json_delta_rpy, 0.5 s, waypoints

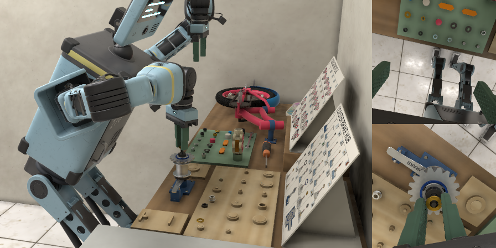R 390 -196 149, 0 0 -100, -74 68 0, 20. L 354 213 354, 0 0 -100, 0 -100 0, 110. Base. Camera 715 -1389 627, -24 92 -32, 97 25 -1

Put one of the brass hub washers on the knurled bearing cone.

{"right": {"position": {"x": 0.0, "y": -0.1, "z": -20.2}, "rotation": {"roll": 0.1, "pitch": -0.1, "yaw": 0.0}, "grip": 0.00}, "left": {"position": {"x": 0.1, "y": 0.0, "z": -0.3}}, "base": {"forward": -0.1, "left": -0.1, "turn_left": 0.0}}
